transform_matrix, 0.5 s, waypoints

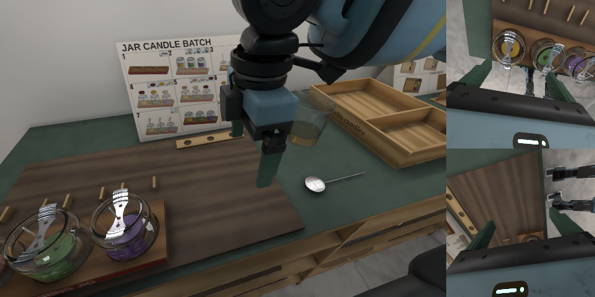R 413 -126 194, 1 0 -100, -100 1 -1, 108. L 403 302 193, 0 1 -100, -1 -100 -1, 108. Base. Head -16 42. Camera 210 -24 405, 71 -20 -68, -28 -96 0
right matrix: -0.007 -1.000 0.005 0.413 -1.000 0.007 0.002 -0.126 -0.002 -0.005 -1.000 0.194; gripper: 0.108
left matrix: 1.000 -0.005 0.000 0.403 -0.005 -1.000 0.007 0.302 0.000 -0.007 -1.000 0.193; gripper: 0.108
base: 0.000 0.000 0.000
head: -0.279 0.741

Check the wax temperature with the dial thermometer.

right matrix: -0.007 -1.000 0.005 0.414 -1.000 0.007 0.001 -0.125 -0.001 -0.005 -1.000 0.193
left matrix: 1.000 -0.006 0.000 0.404 -0.006 -1.000 0.007 0.303 0.000 -0.007 -1.000 0.193
base: 0.001 -0.026 -0.001
head: -0.276 0.740
